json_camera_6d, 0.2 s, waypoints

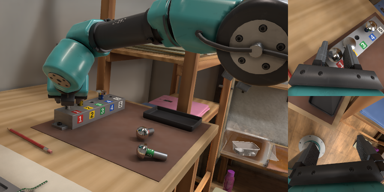R 288 -49 780, -48 83 29, -12 -38 92, 94. L -211 0 688, -28 34 90, 96 3 29, 40. Camera 281, 11 -96 -26
{"right": {"position": [0.288, -0.049, 0.780], "rotation": [-0.870, -0.406, -0.281, -0.117, -0.385, 0.916], "gripper": 0.094}, "left": {"position": [-0.211, 0.000, 0.688], "rotation": [-0.067, -0.941, 0.332, 0.958, 0.033, 0.286], "gripper": 0.040}}

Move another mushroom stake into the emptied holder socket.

{"right": {"position": [0.288, -0.049, 0.780], "rotation": [-0.870, -0.406, -0.281, -0.117, -0.385, 0.916], "gripper": 0.094}, "left": {"position": [-0.210, -0.005, 0.686], "rotation": [-0.071, -0.940, 0.333, 0.957, 0.030, 0.289], "gripper": 0.000}}
